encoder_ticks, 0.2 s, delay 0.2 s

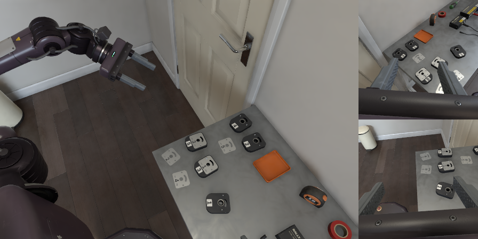R joints 31 67 -18 128 -65 31 -118, 377 -93 289, -1 87 -50, 100 0 -2, 110. L joints 76 122 -69 120 -35 43 -115, 414 399 349, 64 -59 -49, -73 -66 -18, 63. Torso joints 723. Camera 313 -88 865, 20 50 -84, 90 -44 -5
2404,2806,1847,3510,1312,2396,706,110,2918,3442,1262,3414,1650,2540,736,63,723

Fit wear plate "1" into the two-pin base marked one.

2404,2806,1846,3510,1312,2396,705,110,2894,3371,1189,3548,1698,2223,899,63,723
